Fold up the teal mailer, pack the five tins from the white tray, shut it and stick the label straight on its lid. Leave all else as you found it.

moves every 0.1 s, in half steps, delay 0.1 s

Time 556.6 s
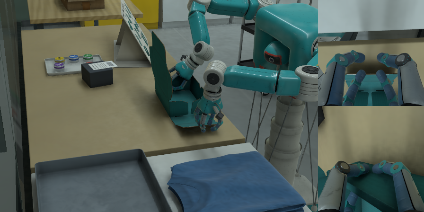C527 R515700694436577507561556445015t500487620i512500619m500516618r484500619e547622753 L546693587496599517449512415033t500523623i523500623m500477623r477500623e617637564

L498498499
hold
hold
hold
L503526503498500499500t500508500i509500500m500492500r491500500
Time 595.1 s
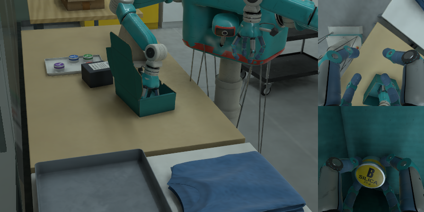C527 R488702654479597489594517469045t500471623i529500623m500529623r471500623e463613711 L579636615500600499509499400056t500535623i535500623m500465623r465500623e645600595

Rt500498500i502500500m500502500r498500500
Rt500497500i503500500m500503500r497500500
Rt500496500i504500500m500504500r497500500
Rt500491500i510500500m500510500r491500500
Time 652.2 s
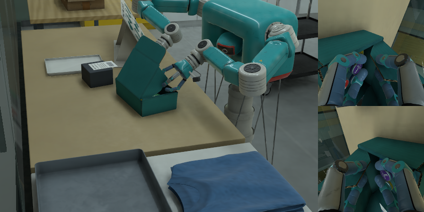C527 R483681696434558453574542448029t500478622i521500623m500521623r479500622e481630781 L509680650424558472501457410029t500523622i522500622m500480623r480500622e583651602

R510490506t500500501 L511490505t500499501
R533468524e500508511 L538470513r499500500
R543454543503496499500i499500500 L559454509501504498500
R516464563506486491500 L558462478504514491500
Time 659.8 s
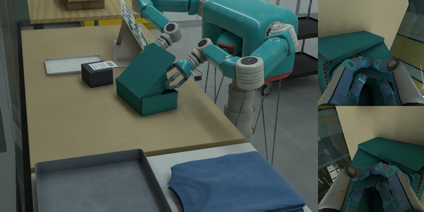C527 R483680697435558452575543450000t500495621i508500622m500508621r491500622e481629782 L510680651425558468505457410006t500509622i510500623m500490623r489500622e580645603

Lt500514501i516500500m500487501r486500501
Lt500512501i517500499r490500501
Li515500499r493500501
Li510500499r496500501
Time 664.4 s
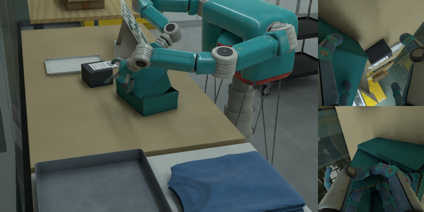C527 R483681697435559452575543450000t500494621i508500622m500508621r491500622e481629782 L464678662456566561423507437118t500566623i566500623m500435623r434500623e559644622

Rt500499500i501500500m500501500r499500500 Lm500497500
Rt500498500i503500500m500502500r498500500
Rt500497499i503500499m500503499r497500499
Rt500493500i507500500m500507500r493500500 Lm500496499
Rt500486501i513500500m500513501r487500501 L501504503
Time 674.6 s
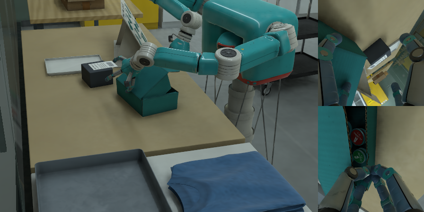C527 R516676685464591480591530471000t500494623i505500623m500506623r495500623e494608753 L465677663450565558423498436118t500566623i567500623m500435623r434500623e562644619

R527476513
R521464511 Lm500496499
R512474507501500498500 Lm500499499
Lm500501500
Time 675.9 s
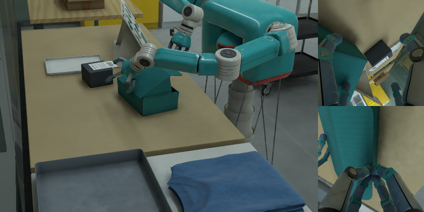C527 R516669685465592481591529469000t500494623i505500623m500506623r495500623e495605754 L465679664450565557423497436120t500566623i567500623m500433623r434500623e562644619

R491520494494500509500e500508494 L503496503
R499524497492500514500 L503496503501500498500
R498522499489500521500 L502496501502500496500
R494518498486500524500 L500496500502500496500
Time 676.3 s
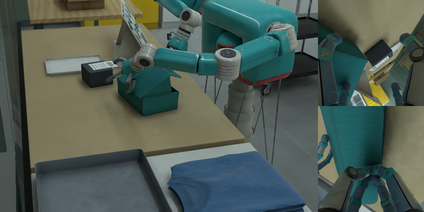C527 R513673683460589478589533468000t500494623i505500623m500506623r495500623e496606753 L465679664451566557423498436119t500566623i567500623m500434623r434500623e562644619

R491516494486500524500 L500498500502500496500
R488512493488500523500 L500498500503500497500
R486510492488500523500t500521485i471500476m500471476r528500477 L500498500504500495500
R483508493489502521500t500518488i474500480m500474481r525500481 L500498500503500493500
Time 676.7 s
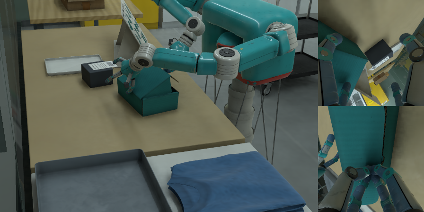C527 R511677681445578470582545465000t500495623i505500623m500506623r495500623e497607749 L465679664453566559423501436119t500566623i566500623m500434623r434500623e561644620

R483508493491502518500t500520486i471500477m500471478r528500478 L499498502502500494500
R485506494493500512500t500522484i469500474m500469474r530500475e496522494
R488504493t500523483i468500472m500468472r531500473e488528502
R491502494499500502500e490522503 L501498503501498498500
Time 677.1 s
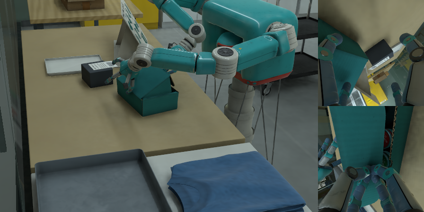C527 R507679680435568465576552461000t500495623i505500623m500506623r495500623e498609747 L465679663455567560423505437119t500566623i566500623m500434623r434500623e560644622

hold
R498498499
hold
hold
R500502500e496514500 L505498504496500509500
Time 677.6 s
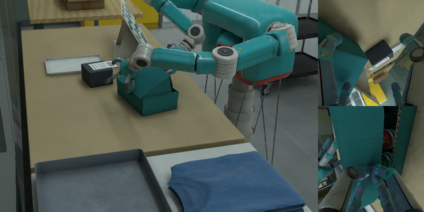C527 R506679679435567464575553461000t500495623i505500623m500506623r495500623e497612747 L465679663455567560423505436119t500566623i566500623m500434623r434500623e560644622

R500506500e493520501 L509496506491500518500
R502510501501500498500e490524504 L509496504491498518500
R502512501502500496500e490528504 L507498503491498516500
R502508501502500494500 L507498503492500514500
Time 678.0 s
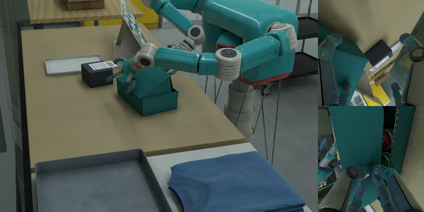C527 R507680679435567464576553461000t500495623i505500623m500506623r495500623e496615747 L466678664449565556423494437119t500566623i566500623m500434623r434500623e563644618

R502502501 L507498503492500514500
R500498500503500497500 L506500502493500512500m500499500
R500498500504500495500 L507504505492500514500
R498500499503500493500 L505506504489500515500
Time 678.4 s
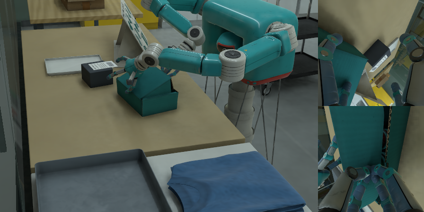C527 R508682680437569465577551462000t500495623i505500623m500506623r495500623e495618747 L467678664442562553424483437117t500566623i566500623m500436623r434500623e566644615

R497500501503500493500 L507506505489500515500m500497499
R497500501503500493500 L506506502490500513500m500496499
R498498499502502494500 L506506502494500510500
L504506502495500507500m500495499
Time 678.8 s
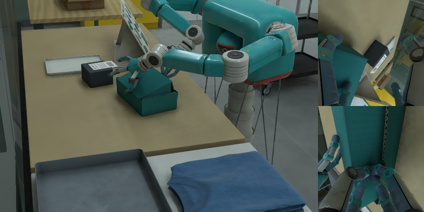C527 R508683680440573467580548463000t500495623i505500623m500506623r495500623e494618748 L468678665436559549426472438116t500566623i566500623m500437624r434500623e568643612

Lm500494499
hold
Lm500493498
R497494501503500499500 Lm500492498
R505478504506500491500
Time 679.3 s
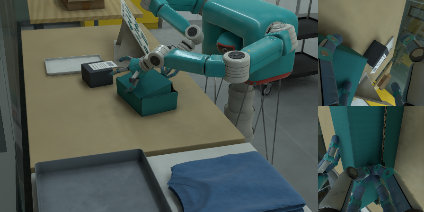C527 R508683680441574468580547463000t500495623i505500623m500506623r495500623e494618748 L468678665435558549427470439116t500566623i566500623m500437624r434500623e569643611

R510460506509500482500 Lm500491498
R500450500511500479500
R482450491512500477500
R472462484515500474500 Li501500500m500491497
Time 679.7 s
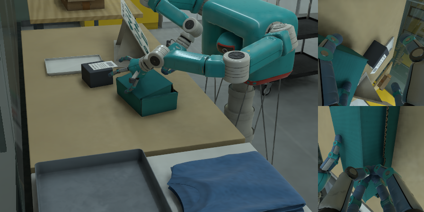C527 R508677680449581472584541465000t500495623i505500623m500506623r495500623e493615751 L468678665435558548427469438117t500566623i566500623m500436624r434500623e569643611

R468476483517498470500
R464498481515498467500 Lm500491497
R464516481515500467500
R480526490511500479500 Lm500490497
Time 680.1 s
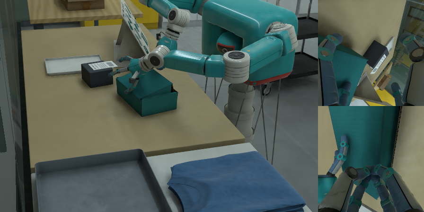C527 R502673677468593483592526470000t500495623i505500623m500506623r495500623e492616753 L468678665434558548427469438118t500566623i566500623m500435624r434500623e569643611

R498526499
R507528503
R509528504500500500500
R509530506 Li499500500m500493497
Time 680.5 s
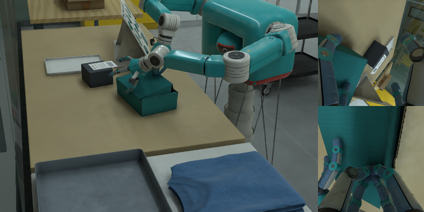C527 R500679676477597487594518471000t500495623i505500623m500506623r495500623e492621752 L468678665435558548427469438121t500566623i567500623m500432623r434500623e569643611

R509530506 Lm500498499
R509530506 Lm500505501
R509526504 Lm500507502
R507516503 Li501500499
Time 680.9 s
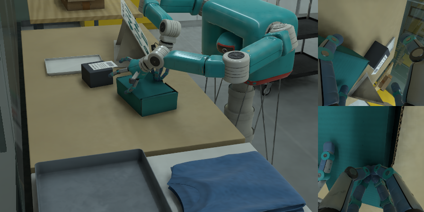C527 R501685676478597487594518471000t500495623i505500623m500506623r495500623e491624752 L468679665435559548427469439126t500566623i565500623m500427621r434500623e569643611

Li502500499m500504501
Rm500468473
R501504503 Li502500500
Li502500500
Li502500500
R501496503t500522484i469500474m500469474r531500474
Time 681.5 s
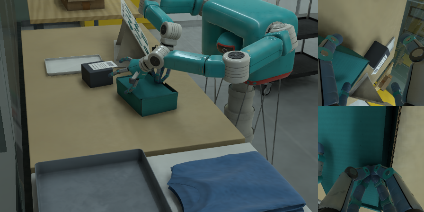C527 R502687677477597487594518471000t500495623i505500623m500506623r495500623e491625752 L468679665435558548427469439119t500566623i566500623m500434623r434500623e569643611

R500462504502500501500t500510491i482500485m500482485r518500485
R495426511500498504500t500484500i510500498m500510498r489500498
R485426537497492512500t500472501i527500500m500530500r469500500e490446541
R471448566496488520500t500470501i532500501
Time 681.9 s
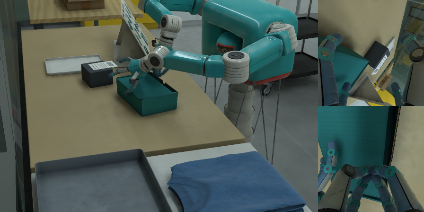C527 R501678678475596487594520472008t500488622i508500621m500509621r492500621e491621753 L468679665435559548427469439119t500566623i566500623m500434623r434500623e569643611

R462466584496484526500t500479501i527500502m500526502r474500502
R459472589495482528500m500514500
R459474591495482528500t500496500i507500500r493500500
R456474592497482529500
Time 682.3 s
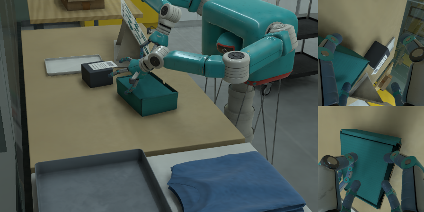C527 R492671696460589479591537482063t500461624i538500623m500538623r463500623e486612771 L468679665435558548427469439119t500566623i567500623m500434623r434500623e569643611

R457474590497482529500
R462476584496484526500e503488603
R478484554498490516500e505492567
R494492519e504496523 Li500500499
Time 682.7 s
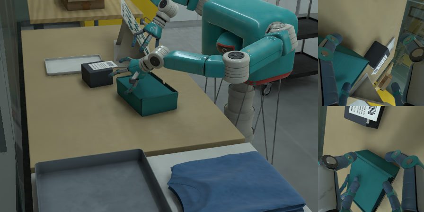C527 R483666714446579471584554492066t500460623i539500623m500540623r461500623e485609794 L468679665435559548427469439119t500566623i567500623m500434623r434500623e569643611

hold
R500498500
Rr499500500
Rt500495501i508500501m500505501r492500501 Li501500500
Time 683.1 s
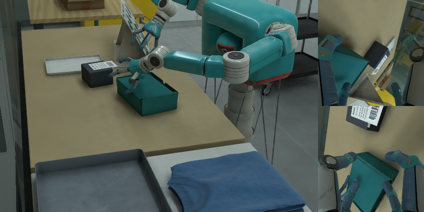C527 R482666715446579470584554492066t500460623i539500623m500540623r460500623e485609797 L468679665435558548427469439119t500566623i566500623m500434623r434500623e569644611

Rt500485503i524500501m500515503r476500501
Rt500475502i543500494m500524502r454500492
Rt500474499i545500486m500527499r454500486
Ri532500486m500519497
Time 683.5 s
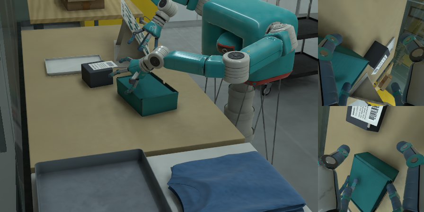C527 R482666715446579470584554492104t500441626i570500623m500558626r428500623e485609797 L468679665435558548427469439119t500566623i566500623m500434623r434500623e569644611

Rt500490497
Ri509500493r493500494
Rt500498499
R501498503t500505500m500496500 L502492501
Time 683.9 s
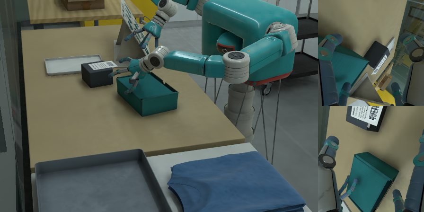C527 R482666715446579470584554492126t500427623i595500610m500572623r406500610e485609797 L468679665435558548427469439119t500566623i566500623m500434623r434500623e569644611

R492504510505498509500t500513500i501500499m500488500 L499460493499498497500i500500501
R482510518508498516500m500488500 L503430482499496493500
R478512523510498519500t500510499m500489499 L533438468492492482500
R475512524511498520500t500507500m500489500 L565466457488486471500i499500500
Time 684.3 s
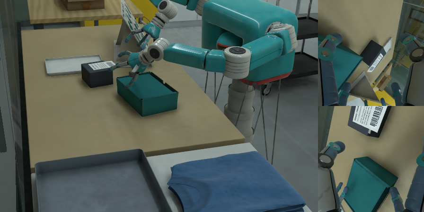C527 R479667717441576473579561496108t500439623i596500608m500560623r404500608e485609797 L468670662436561546427471438119t500566623i567500623m500434623r434500623e569639611

R475512524511496520500t500505500m500489500 L583480450486482466500
R475514524511496520500t500505500m500488500 L588484448485482462500e542438472
R477514525512498518500t500506500m500488500 L590486448484484461500e539442479
R478514523512498518500t500507500m500488500 L590486448484482461500e537450483
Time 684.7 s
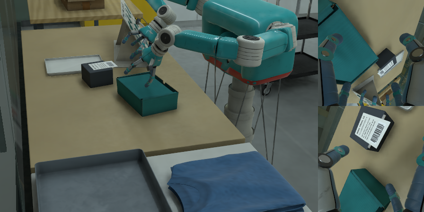C527 R473671722431569477570571503087t500447623i596500608m500547623r404500608e484611799 L486667651450581531430483431119t500566623i566500623m500434623r434500623e577626604

R476514522511498520500t500508500m500488500 L586490449486476460500e533458488
R475512524510496519500t500508500m500488500 L581490451486470460500e526460494
R477512525511496520500t500508500m500488500 L575492455487460458500e517462500
R478510523510498517500t500511500m500495500 L572494456488452456500e509464506
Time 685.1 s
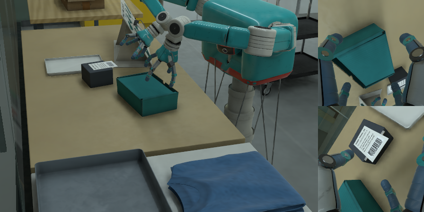C527 R468674727423560481559580511064t500456623i596500608m500533623r404500608e484613800 L505666640471595514441494419119t500566623i566500623m500434623r434500623e585616601

R486506514506498511500t500512500m500495500 L568496454486448455500
Rt500512500 L563496457486452460500
Rt500503499m500493498r501500501 L540496475491470475500
Rt500509497i496500503m500483494r504500503 L516496492
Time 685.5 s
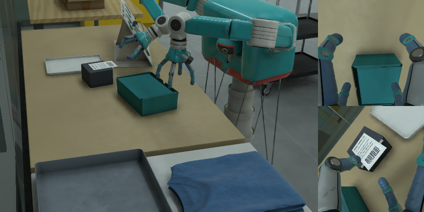C527 R465675730419555482553583515044t500470623i596500608m500527623r404500608e484615801 L519666630498600500472499404119t500566623i566500623m500434623r434500623e586610602

Rt500503499i500500501m500497499r500500501
R502496501t500510498i498500502m500491497r502500502
Rt500500502i502500498m500509503r498500498
hold
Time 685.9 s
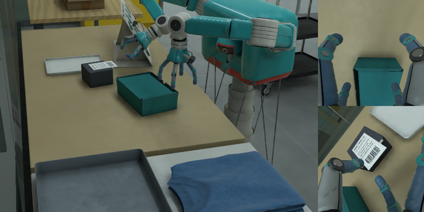C527 R465675730419556482554583515028t500477621i595500610m500518620r405500610e484615801 L520665630500600499474499404119t500566623i566500623m500434623r434500623e586609602

L499496502
Rt500498500m500504501
hold
hold
hold
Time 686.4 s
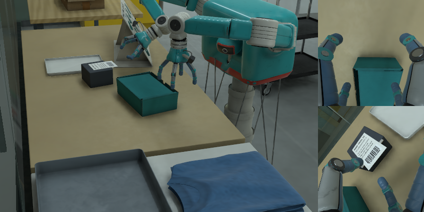C527 R465675730419556482554583515039t500474623i596500608m500526623r404500608e484615801 L520665630500600499473499404119t500566623i566500623m500434623r434500623e586609603

R489518500498502506500t500504500m500496500
R474540500495502511500m500495500e491532490
R468550500494502510500t500504500e491538490
R468546498494500510500t500503499m500495498e493538491
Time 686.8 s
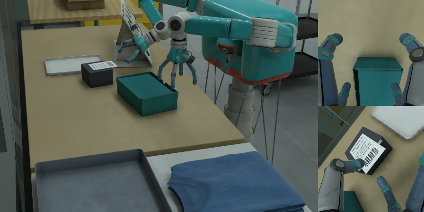C527 R461681730416551482550586513033t500477623i596500608m500523623r404500608e483619799 L520666630500600499473499404119t500566623i566500623m500434623r434500623e586609603

R471532497496500509500t500509496i499500502m500487494r501500502
R471518497t500502499i500500501m500497499r500500501
R472510495t500505499i498500502m500493498r502500502
R474508496t500495502i500500499m500506503r500500499
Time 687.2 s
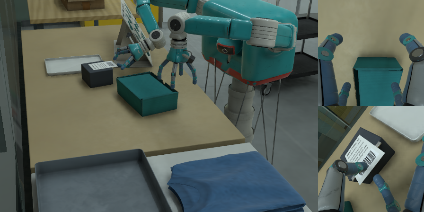C527 R454688729414547481546588510020t500482621i596500608m500515620r404500608e482625798 L520665630500600499473499404119t500566623i566500623m500434623r434500623e586609603

R484502496t500497502m500506503
Rt500496502i503500497r497500497
hold
hold
hold
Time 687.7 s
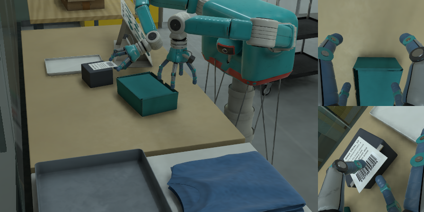C527 R451689728414547481546588510029t500479623i594500611m500521623r407500611e482626798 L520665630500600499473499404119t500566623i566500623m500434623r434500623e586609603

Rt500504500i503500498m500496500r497500497
Rt500505500m500495500
Rt500505500m500495500
Rt500505500m500494500
Rt500505500m500494500r497500497
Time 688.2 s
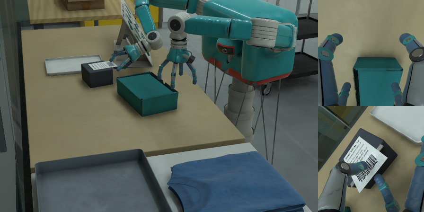C527 R451689728414547481546588510020t500484623i596500609m500517623r407500611e482625798 L520665630500600499473499404119t500566623i566500623m500434623r434500623e586609603

Rt500505500m500494500
Rt500505500m500494500
Rt500505500m500494500
Rt500505500m500494500
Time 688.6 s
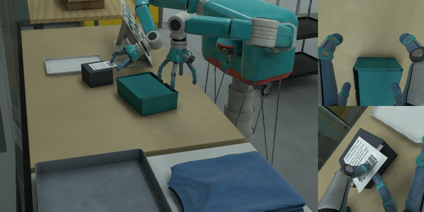C527 R451689728414547481546588510007t500490623i596500609m500510624r407500612e482625798 L520665630500600499473499404119t500566623i566500623m500434623r434500623e586609603

Rt500505500m500493499
Rt500505500m500495499
Rt500503497i499500501m500494496r497500498
Rt500503497i496500504m500494496r499500499
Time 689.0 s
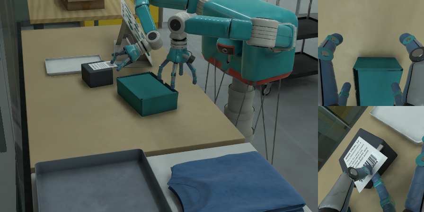C527 R452689728414547481546588510000t500494624i596500609m500506624r407500612e482625798 L520665630500600499473499404119t500566623i566500623m500434623r434500623e586609603

Ri495500504r501500500
Ri496500503m500496497r502500502
R502496501m500496498r505500504
hold
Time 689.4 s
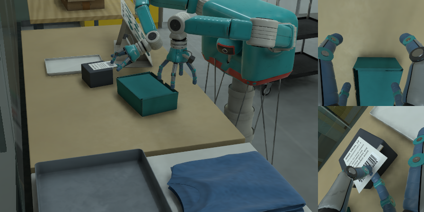C527 R451689728414547481546588510000t500493623i589500614m500505623r407500612e482625798 L520665630500600499473499404119t500566623i566500623m500434623r434500623e586609603

R504486502504500502500i502500498r503500502
R507468503510500506500
R511446505513500505500r501500501
R513426505510500497500t500502499m500495497r502500501e511444511
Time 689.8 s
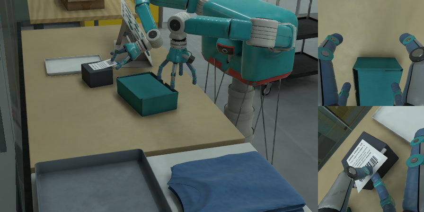C527 R452685728413546483543589515000t500494622i587500616m500505623r411500615e482624798 L519665630500600499473499404119t500566623i566500623m500434623r434500623e586609603

R510410502507500492500r502500501e516430519
R509406499506500490500r500500499e519434523
R507426499504500491500r501500500e516452519
R504462502
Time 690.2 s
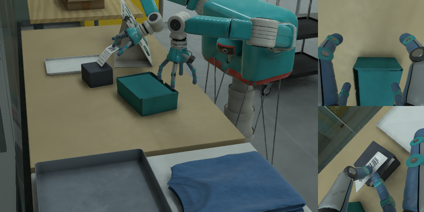C527 R454667728415551485548585519000t500494622i587500616m500505623r413500615e485611801 L520665630500600499473499404119t500566623i566500623m500434623r434500623e586609603

hold
hold
R502496501
R518496482
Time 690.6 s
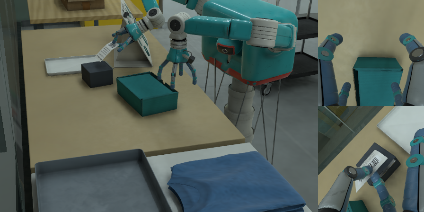C527 R454665728416552486549585520000t500494622i587500616m500505623r414500616e486608802 L520666630500600499473499404119t500566623i566500623m500434623r434500623e586609603

R543498448
R562498422503500499500e493502402
R570498414e499500392
R569496416501498498500e509500393
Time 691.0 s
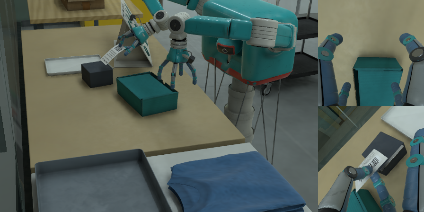C527 R463665716416553486550584521000t500494622i587500616m500505623r414500616e485609790 L520665630500600499473499404119t500566623i566500623m500434623r434500623e586609603

R568496418e516502398
R569498416e522504399
R569498416
R569498416501498498500
